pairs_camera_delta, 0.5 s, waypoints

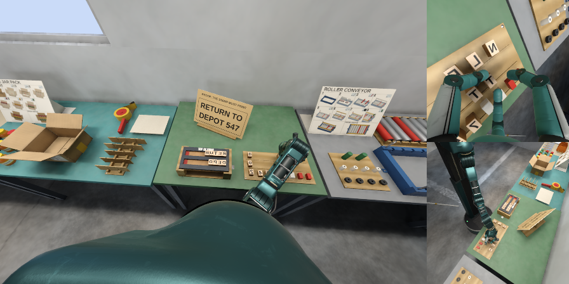R 425 105 754, 54 53 65, 35 56 -75, 40, tips 0 -28 152, 24 14 152, -25 14 152. Base. Camera 1554, 0 -59 -81

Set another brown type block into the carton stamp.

position x=+3 y=+15 z=+16 rotation rx=+0.0 ry=-0.5 rz=-0.7 grip=-1 thumb thumb_x=+0 thumb_y=+0 thumb_z=+0 index index_x=+0 index_y=+0 index_z=+0 middle middle_x=+0 middle_y=+0 middle_z=+0 | base forward=+0 left=+0 turn_left=+0.0
